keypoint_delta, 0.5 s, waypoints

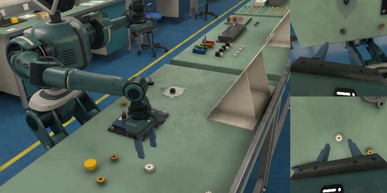R -30 585 756, 9 99 -7, -57 0 -82, 57. L -30 483 1469, 12 98 -17, -79 0 -61, 61. Base. Camera 669, -3 46 89, 100 6 0

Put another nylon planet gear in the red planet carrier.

R501540498500500500500499500 L500500500 B500500500
